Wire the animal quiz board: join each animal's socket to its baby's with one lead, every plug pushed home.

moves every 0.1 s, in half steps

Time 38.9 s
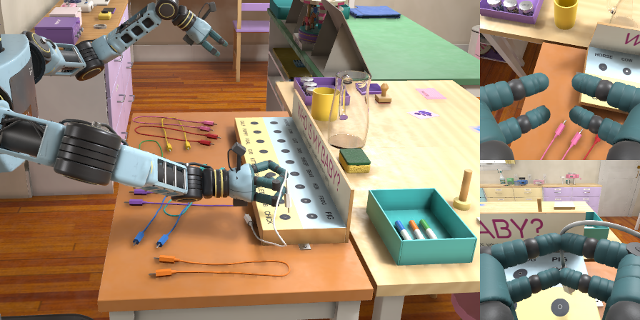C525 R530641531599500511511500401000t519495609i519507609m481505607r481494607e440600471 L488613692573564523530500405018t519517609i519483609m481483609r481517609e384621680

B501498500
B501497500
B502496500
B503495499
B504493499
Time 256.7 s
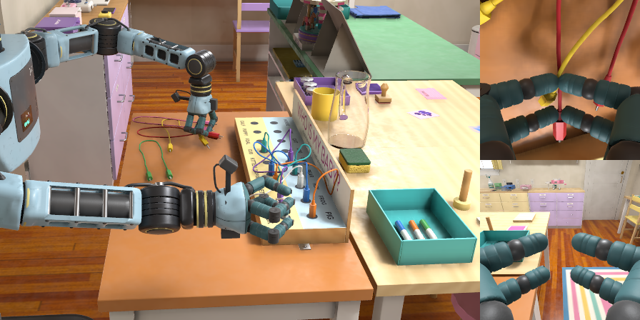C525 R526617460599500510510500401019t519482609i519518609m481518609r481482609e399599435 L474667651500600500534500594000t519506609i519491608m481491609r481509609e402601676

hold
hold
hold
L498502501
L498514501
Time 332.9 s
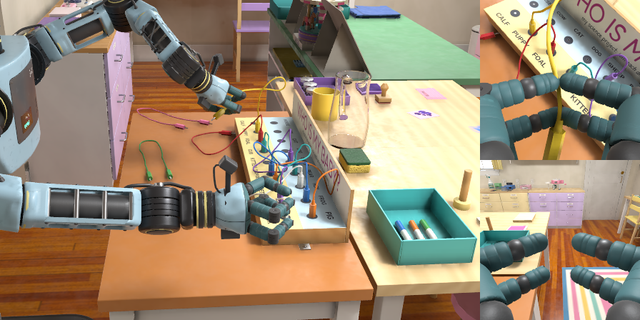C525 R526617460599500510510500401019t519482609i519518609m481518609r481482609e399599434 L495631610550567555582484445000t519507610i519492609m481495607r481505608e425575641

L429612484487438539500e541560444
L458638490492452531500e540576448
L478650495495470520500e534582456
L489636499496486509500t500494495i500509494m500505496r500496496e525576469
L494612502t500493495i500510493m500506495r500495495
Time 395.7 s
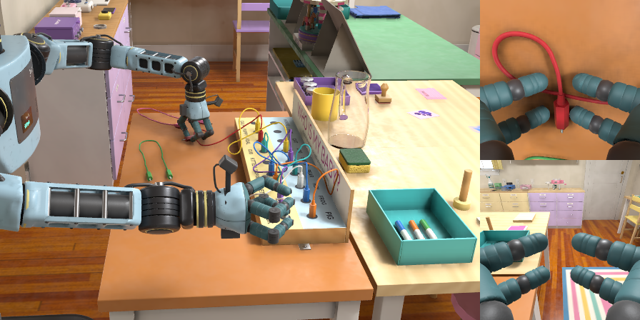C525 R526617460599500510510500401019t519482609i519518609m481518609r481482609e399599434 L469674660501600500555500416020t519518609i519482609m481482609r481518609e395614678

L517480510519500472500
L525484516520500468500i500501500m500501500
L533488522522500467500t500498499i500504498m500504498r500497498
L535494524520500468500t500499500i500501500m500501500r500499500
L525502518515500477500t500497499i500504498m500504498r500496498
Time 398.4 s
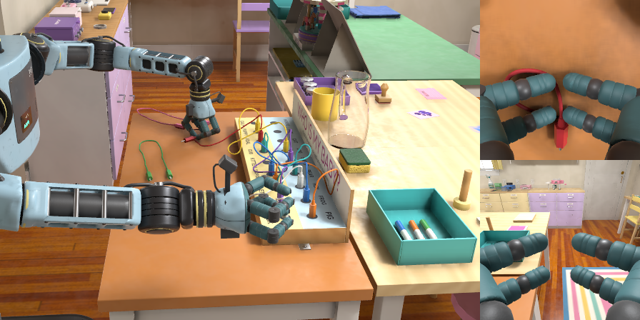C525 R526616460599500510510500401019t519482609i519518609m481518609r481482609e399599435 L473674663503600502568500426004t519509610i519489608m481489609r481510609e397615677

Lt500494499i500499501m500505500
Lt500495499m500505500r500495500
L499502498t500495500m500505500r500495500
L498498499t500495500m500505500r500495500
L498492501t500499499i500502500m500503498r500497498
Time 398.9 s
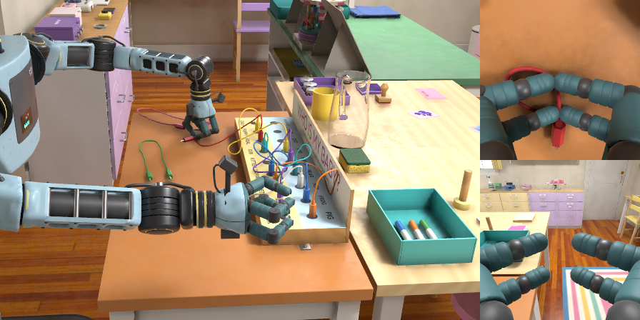C525 R526617460599500510510500401019t519482609i519518609m481518609r481482609e399599434 L474674663502600502567500426000t519502609i519488609m481492610r481507610e397615677

L498488501t500497497i500508497m500508495r500493495
L501480502499494502500t500495495i500512493m500511491r500489491
L505476503497488505500m500512491
L512478507497478505500
L517484510497468503500i500509494
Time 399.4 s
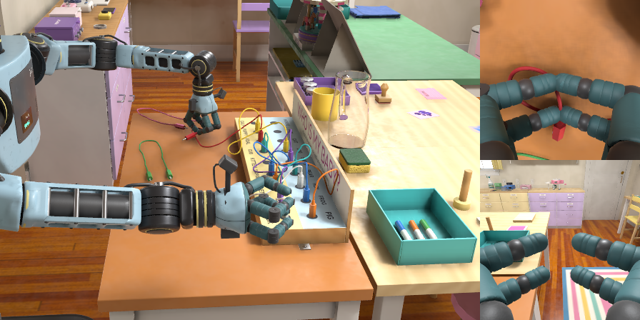C525 R526617460599500510510500401019t519482609i519518609m481518609r481482609e399599434 L475671664500600501573500431000t519502609i519491608m481494609r481506609e399614676

L520490513498462501500
L523496515500458500500
L520504513500460500500
L518512512502464499500
L513516509501474498500
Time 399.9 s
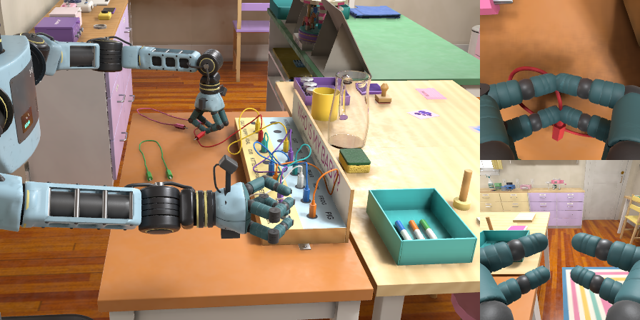C525 R526617460599500510510500401019t519482609i519518609m481518609r481482609e399599434 L479671666499600500589500454000t519502609i519491608m481494609r481506609e403614673

L510516506501482498500
L505512503499490498500
L501506502
L499502502500498500500
hold
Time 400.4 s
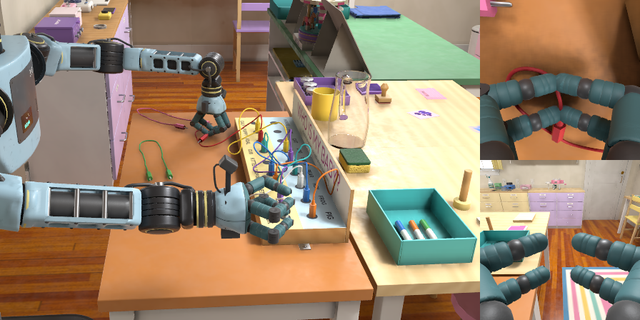C525 R526617460599500510510500401019t519482609i519518609m481518609r481482609e399599434 L480673667500600500591500459000t519502609i519491608m481494609r481506609e404615673

L498498501
hold
hold
hold
hold
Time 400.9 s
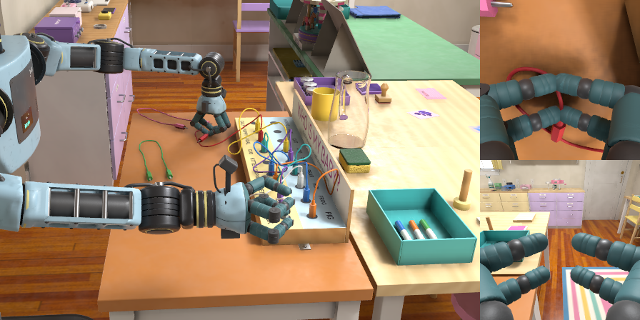C525 R526617460599500510510500401019t519482609i519518609m481518609r481482609e399599434 L480673667500600500591500459000t519502609i519491608m481494609r481506609e404615672

hold
hold
Lr500490492
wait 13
L498504499
L498508499
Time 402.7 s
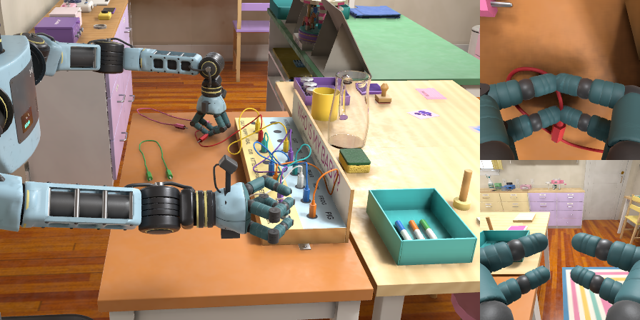C525 R526617460599500510510500401019t519482609i519518609m481518609r481482609e399599434 L480673667500600500591500459000t519502609i519491608m481494609r481506609e404615672

Lt500500497i500505496m500505495r500495494
L498504501t500509499i500497499m500495498r500504498
Lt500515501i500492501m500489500r500511500
Li500490502m500488501r500511501
Li500493502m500490501r500510501
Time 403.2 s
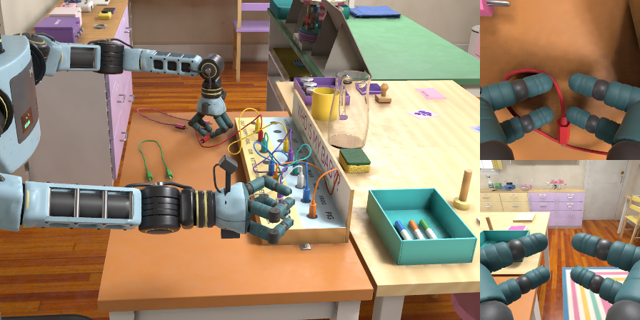C525 R526617460599500510510500401019t519482609i519518609m481518609r481482609e399599434 L480674667500600500591500459015t519516609i519485608m481485609r481515609e404616672

Lt500503500m500496500r500504500
Li500497501m500499500
hold
hold
Li500498501
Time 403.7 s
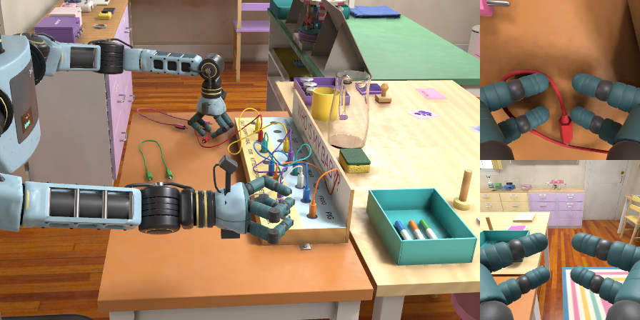C525 R526617460599500510510500401019t519482609i519518609m481518609r481482609e399599434 L480674667500600500591500459019t519517609i519483609m481482609r481518609e404616672

hold
L498500499500492500500
L497500497500480500500
L497500495500468500500i500498502
L496498493500462500500
L496502493500466500500
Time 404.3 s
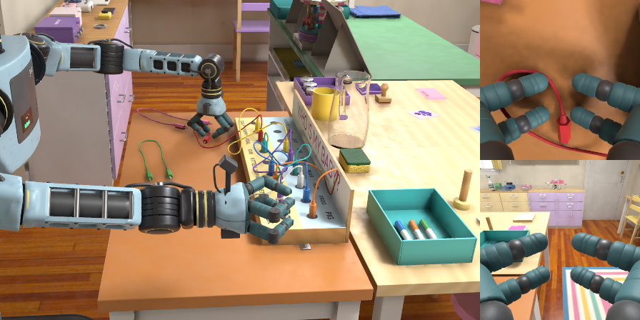C525 R526617460599500510510500401019t519482609i519518609m481518609r481482609e399599434 L480674666500600500595500470019t519517609i519482609m481482609r481518609e404616672

L497510495500478500500
L497514497i500499501
hold
hold
Lt500495500i500503502m500505500r500495500
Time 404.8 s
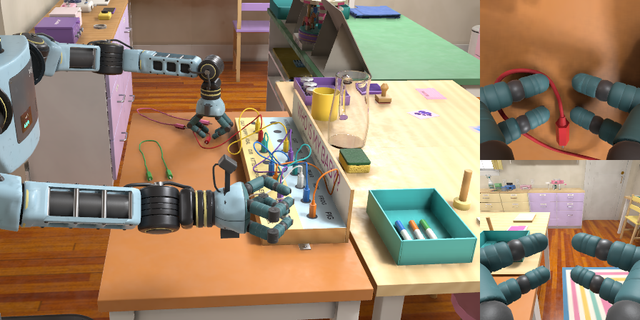C525 R526616460599500510510500401019t519482609i519518609m481518609r481482609e399599435 L480674666500600501598500482018t519517609i519483607m481482609r481518609e404616672

hold
Lt500495500i500499501
Lt500495501i500497502m500505501r500496501
Lt500495501m500504501r500496501
Lt500495501m500504501r500496501
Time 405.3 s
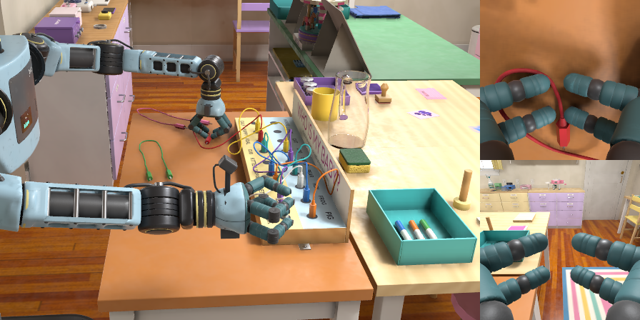C525 R526617460599500510510500401019t519482609i519518609m481518609r481482609e399599435 L480675666500600501598500482010t519511609i519484607m481488609r481512608e404616672

Lt500495500m500505500r500496500
Lt500495500m500505500r500495500
Lt500495500m500505500
Lt500495500m500505500r500501500
Lt500499499i500500501m500502499r500498499
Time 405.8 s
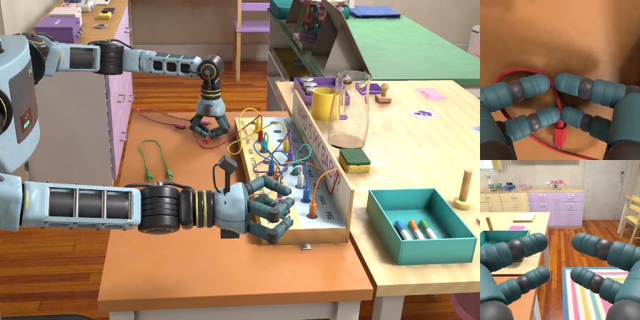C525 R526617460599500510510500401019t519482609i519518609m481518609r481482609e399599434 L480675666500600500598500482003t519503609i519484607m481493609r481508609e404616672

Lt500498497i500505499m500506496r500493496
L498506501t500496495i500509496m500510493r500489493
L498504501t500495496i500509496m500510493r500488493
L498496501i500507497m500510493r500489493
L498486501t500497498
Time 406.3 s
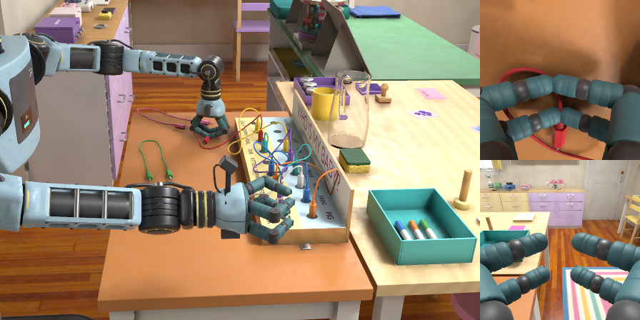C525 R526617460599500510510500401019t519482609i519518609m481518609r481482609e399599434 L480675665500600500598500482000t519500606i519488606m481495608r481506608e404616672

L498470501
L498450501t500498500i500503500m500507496r500493496
L498448501t500500501i500500501m500505498r500495498
L498462501
L498484501t500498499i500502499m500506496r500493496
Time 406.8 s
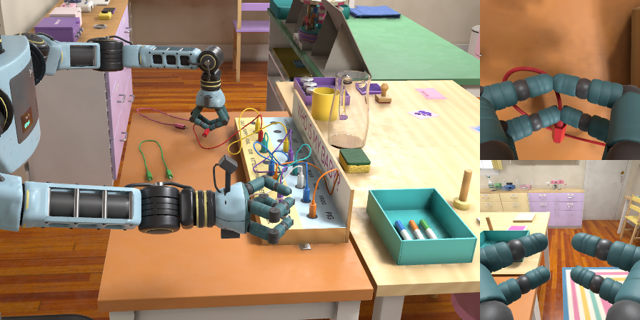C525 R526616460599500510510500401019t519482609i519518609m481518609r481482609e399599434 L480667666500600500598500482000t519500608i519487607m481494610r481507609e403614673

Lt500497498i500504498m500508495r500492495
Lt500496497i500505497m500509494r500491494
Lt500496497i500506496m500510493r500490493
Lt500496497i500507496m500511492r500489492
Li500507495m500511491
Lt500496497
L498504501t500497498i500504498m500508494r500492494
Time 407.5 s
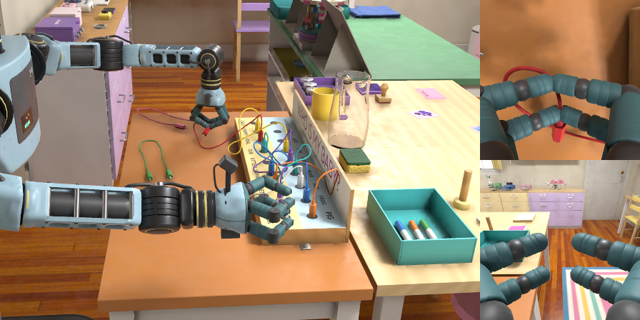C525 R526617460599500510510500401019t519482609i519518609m481518609r481482609e399599434 L480667666500600500598500482000t519499608i519488607m481495610r481506610e404614673

L498520501t500499499i500502499m500506496r500494496
L498534501
L498540501t500498499
L498534501
L498520499t500504500i500501500m500501497r500499497
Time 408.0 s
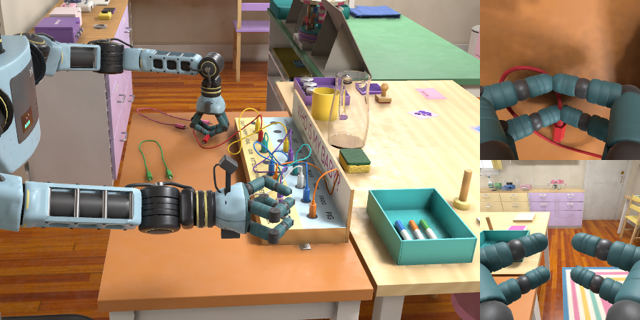C525 R526617460599500510510500401019t519482609i519518609m481518609r481482609e399599434 L480673666499600500598501482000t519500608i519488607m481494610r481506610e404615672

Lt500513501i500497501m500493499r500507499
Lt500517501i500495502m500489499r500511499
L498500501m500488500r500511500
Lm500492500r500507500
Lm500497500r500503500
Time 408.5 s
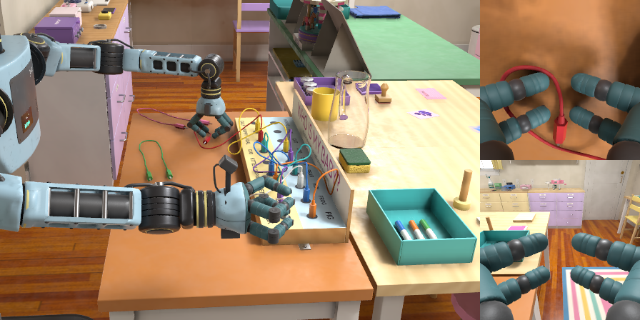C525 R526617460599500510510500401019t519482609i519518609m481518609r481482609e399599434 L480674666500600500598500482018t519517609i519483609m481482609r481518609e404616672

Li500499500
L498498499
L497498495
L495498491
L494502485
L496502485
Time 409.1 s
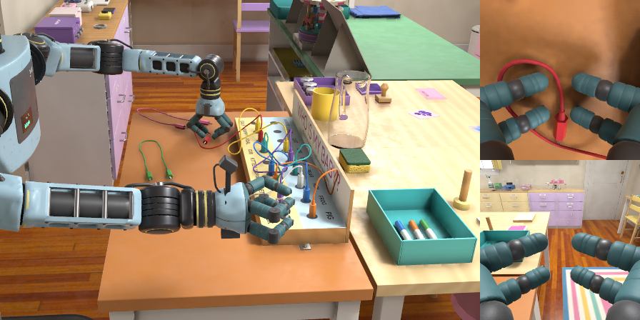C525 R526617460599500510510500401019t519482609i519518609m481518609r481482609e399599434 L480674664500600500598500482019t519517609i519482609m481482609r481518609e403616672

hold
hold
L498500499
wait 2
L500504500
L501510502t500495500i500505500m500505500r500495500
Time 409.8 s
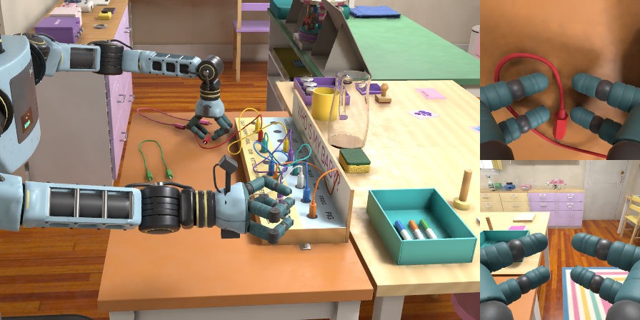C525 R526617460599500510510500401019t519482609i519518609m481518609r481482609e399599434 L479674663500600500598500482019t519517609i519482609m481482609r481518609e403616672

hold
Lt500495500i500505500m500505500r500495500
Lt500495500i500505500m500505500r500495500
Lt500495500i500505500m500505500
Lt500496501r500496501
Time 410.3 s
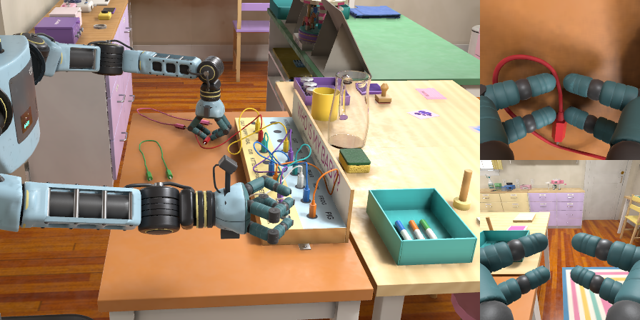C525 R526617460599500510510500401019t519482609i519518609m481518609r481482609e399599434 L480675663500600500598500482004t519509608i519489608m481489608r481511608e404616672

L498506501t500496501i500504501m500499501r500501501
Lt500496501i500504501
Lt500495501i500505501
Lt500495500i500505500
Lt500499499i500502498m500502499r500498499
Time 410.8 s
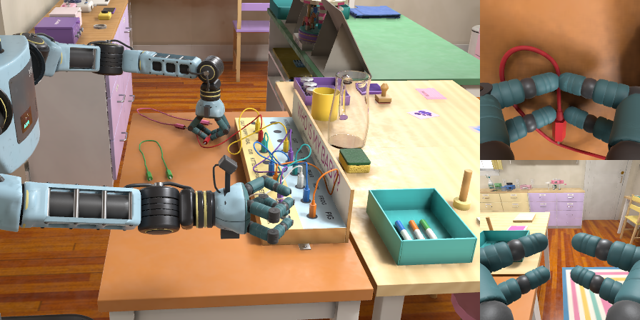C525 R526617460599500510510500401019t519482609i519518609m481518609r481482609e399599434 L480674663500600501598500482000t519505610i519492610m481489609r481512609e404616672

Lt500496496i500507495m500507496r500493496
Lt500494494i500510492m500511493r500490493
Lt500493495i500511493r500490494
hold
L500502500r500492495
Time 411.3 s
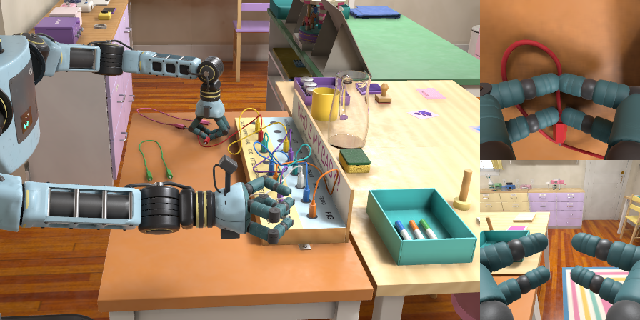C525 R526617460599500510510500401019t519482609i519518609m481518609r481482609e399599434 L480675663500600500598500482000t519505608i519493608m481492608r481508607e404617672

L500498500
L500490500
L498478501i500510493
L498460501t500495496i500509494m500507496r500494496e501480504
L496446501t500496498i500506496m500504498r500496498
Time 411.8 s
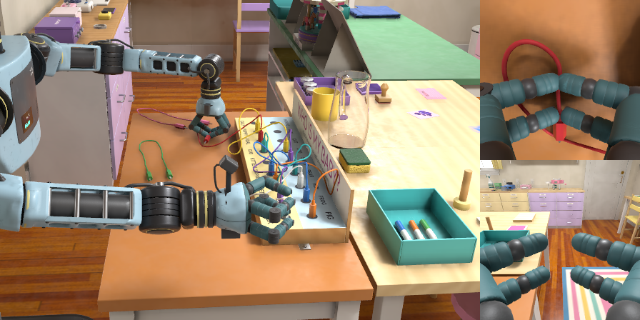C525 R526617460599500510510500401019t519482609i519518609m481518609r481482609e399599434 L480672663500600500598500482000t519505609i519493609m481492608r481508608e404615672

L498456501t500497498i500505497m500503498r500497499
L498474501
hold
hold
hold
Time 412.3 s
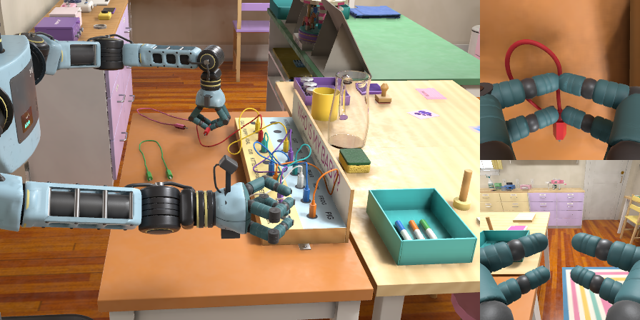C525 R526617460599500510510500401019t519482609i519518609m481518609r481482609e399599434 L480667663500600500598500482000t519505609i519493609m481491608r481509608e404613673

L498452501501508487500t500496497i500506496m500504497r500496497
L497408503502518475500m500505497r500495497
L498386507502530460500i500507496
L499394513504538451500t500495497i500507495m500506496r500494496
L503412518504540445500t500494496i500509494m500507495r500493495
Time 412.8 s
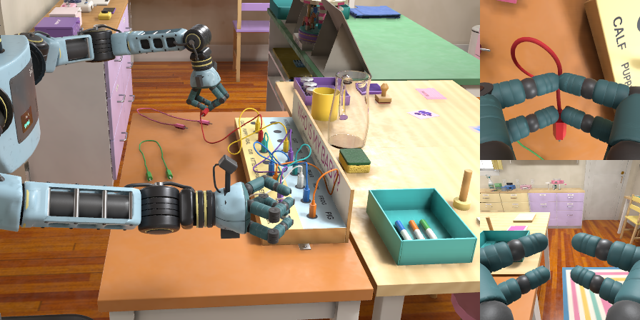C525 R526616460599500510510500401019t519482609i519518609m481518609r481482609e399599434 L480652664518598500594483469000t519505609i519493609m481491608r481509608e396608678

L508422523505540441500t500494495i500510493m500508494r500492494
L514430527504540439500t500493494i500511491m500510493r500491493
L517432533504538437500t500492493i500512490m500511491r500490492
L523438539503536435500t500493494i500511491m500509492r500491493
L528440544505534432500t500494495i500510493m500507495r500493495
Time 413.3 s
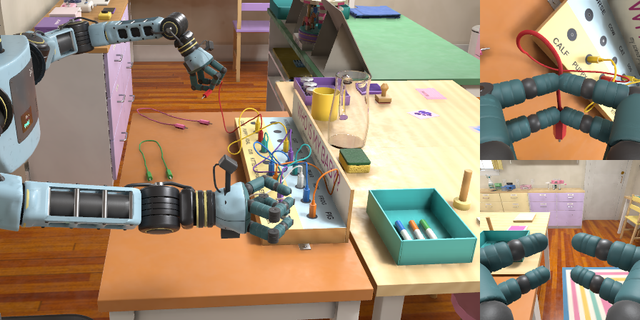C525 R526616460599500510510500401019t519482609i519518609m481518609r481482609e399599434 L485635670560580492563447443000t519505609i519493609m481493608r481507607e379604685

L533446545507530432500t500493495i500511492m500508494
L538450544507528432500r500492494
L544456542509524431500t500492494i500512491m500509493
L551462536511520431500r500491493
L556470531514512434500t500492493i500513490m500510492
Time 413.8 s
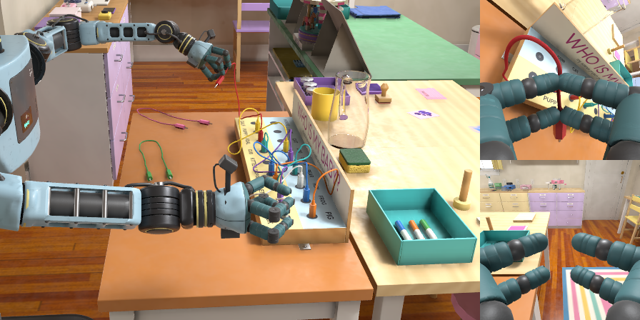C525 R526616460599500510510500401019t519482609i519518609m481518609r481482609e399599434 L495625677587545481521430431000t519505609i519493609m481493608r481507607e370602686

L560480521515508440500t500491493i500513489r500490492
L566488514519502445500
L573496503522496451500
L591502490531490452500
L603506477540484456500
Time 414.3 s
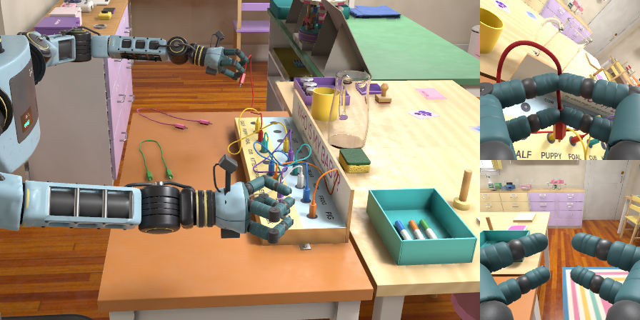C525 R526616460599500510510500401019t519482609i519518609m481518609r481482609e399599434 L510622679598513486496440420000t519505609i519493609m481493608r481507607e378610684

L603508466544482463500
L591506461547480473500
L575504463551478482500
L561508471560476490500
L543524482566476499500
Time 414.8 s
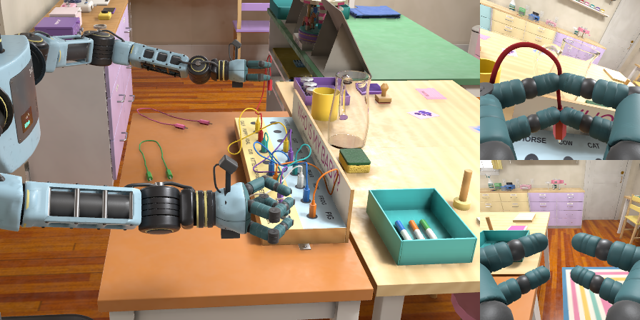C525 R526617460599500510510500401019t519482609i519518609m481518609r481482609e399599434 L527623673600499502501472404000t519505609i519493609m481493608r481507607e395610678

L528548488566478505500
L513588494552484507500
L503614497532490504500
L498598499
L498558499504498501500t500494495i500510493m500507495r500493495
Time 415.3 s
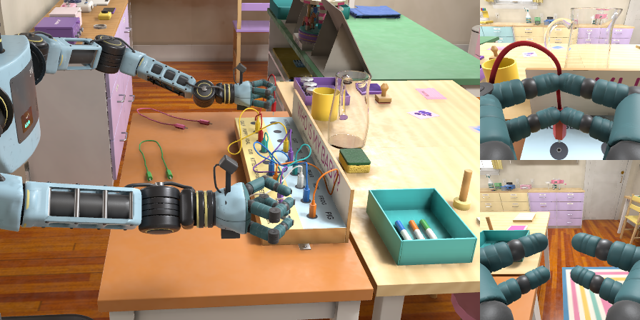C525 R526617460599500510510500401019t519482609i519518609m481518609r481482609e399599434 L530640672599500510510500401000t519505609i519493609m481493608r481507607e403613673

Lt500496497i500507496m500504497r500496498
hold
hold
hold
L498504501i500507495
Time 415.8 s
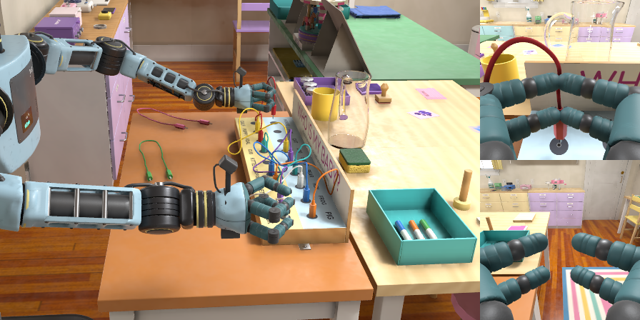C525 R526617460599500510510500401019t519482609i519518609m481518609r481482609e399599434 L530642672599500511511500401000t519505609i519493609m481493608r481507608e404614673

L499508502
L499512502
L499512502
L501512502
L502510501
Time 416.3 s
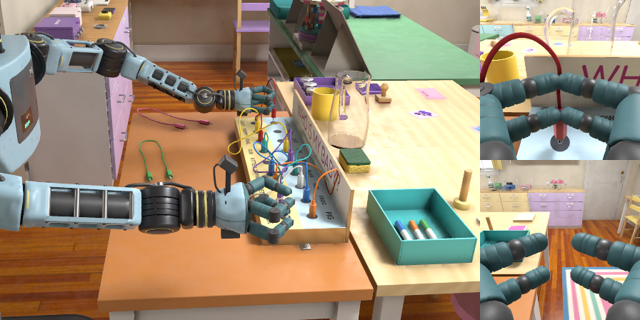C525 R526617460599500510510500401019t519482609i519518609m481518609r481482609e399599434 L530644672599500511511500401000t519505609i519493609m481493608r481507608e404615672

L504508501
L504508501
L502510499
L499510498
L496512499
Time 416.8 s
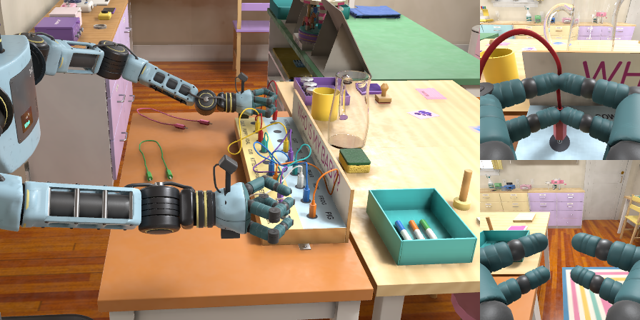C525 R526617460599500510510500401019t519482609i519518609m481518609r481482609e399599434 L531646672599500511511500401000t519505609i519493609m481493608r481507608e405617671

L496514499i500508495r500495497
L496518499t500494496i500509494m500506496r500494496
L498522501t500493494i500510492m500507494r500493494
L498522501t500492494i500512491m500508493r500492493
L498524499t500492493i500513490m500510492r500490492
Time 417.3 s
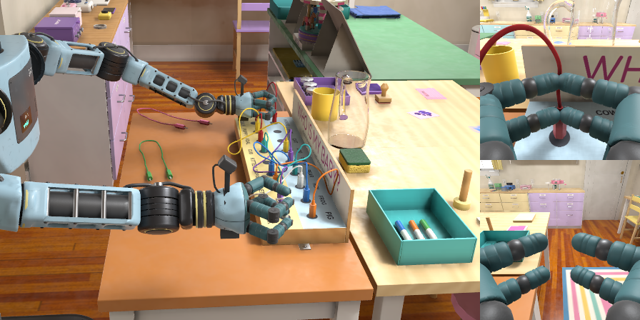C525 R526616460599500510510500401019t519482609i519518609m481518609r481482609e399599434 L531648672599499511511500401000t519505609i519493609m481493608r481507608e406618670

L498526501t500491492i500514488m500511491r500489491
L498526501
L498522501t500491493i500514489
hold
hold
